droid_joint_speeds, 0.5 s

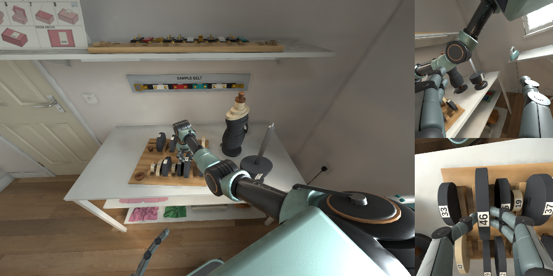R joints 48 -9 46 -6 -94 -56, 641 -149 131, -1 1 -100, 46 89 0, 16, tips 0 -17 145, 12 16 146, -12 16 146. L joints -50 6 138 -82 77 154, 196 18 308, 15 -99 6, -90 -16 -40, 126, tips 0 75 145, 12 -74 147, -12 -74 147. Torso joints 797. Base. Head -26 43. Camera 128 -36 784, 66 -32 -68, -44 -90 0

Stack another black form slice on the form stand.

[0.11, -0.03, 0.37, -0.02, -0.48, -0.01, 0.99, 0.000, 0.000, 0.000, 0.000, 0.000, 0.000, 0.000, -0.003, -0.001, 0.00, 0.00, 0.00, 0.00, 0.00, 0.00, 0.00, 0.000, 0.000, 0.000, 0.000, 0.000, 0.000, 0.000, 0.000, 0.000, 0.000, 0.000, 0.000, 0.000, 0.00, 0.00]
